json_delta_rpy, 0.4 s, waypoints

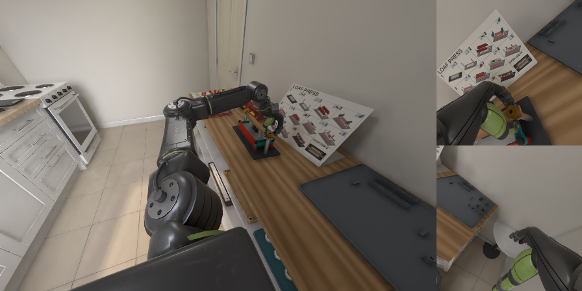R 280 -285 366, 0 0 -100, 100 0 0, 96, tips 15 -12 123, 21 106 124, 4 106 125, -12 107 122, -28 104 102. L 466 545 132, -1 1 -100, -100 1 1, 37, tips 15 -20 124, 24 -72 125, 7 -73 125, -10 -39 63, -22 -40 57. Base. Head 71 37. Camera 48 83 497, 26 75 -61, 94 -33 0

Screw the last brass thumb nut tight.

{"right": {"position": {"x": 0.5, "y": -0.2, "z": -0.2}, "thumb": {"thumb_x": -0.1, "thumb_y": 0.1, "thumb_z": 0.0}, "index": {"index_x": 0.0, "index_y": -0.1, "index_z": 0.0}, "middle": {"middle_x": -0.1, "middle_y": -0.1, "middle_z": 0.0}, "ring": {"ring_x": -0.1, "ring_y": -0.1, "ring_z": 0.0}, "little": {"little_x": -0.1, "little_y": -0.1, "little_z": 0.0}}, "left": {"position": {"x": -0.4, "y": 0.7, "z": 0.7}, "rotation": {"roll": 0.1, "pitch": -0.6, "yaw": 44.0}, "grip": 0.38, "thumb": {"thumb_x": 0.1, "thumb_y": -0.8, "thumb_z": 0.1}, "index": {"index_x": 0.0, "index_y": -0.1, "index_z": 0.0}, "middle": {"middle_x": 0.0, "middle_y": 0.1, "middle_z": 0.0}, "ring": {"ring_x": 0.0, "ring_y": -0.1, "ring_z": 1.9}, "little": {"little_x": 1.1, "little_y": 0.2, "little_z": 1.8}}}
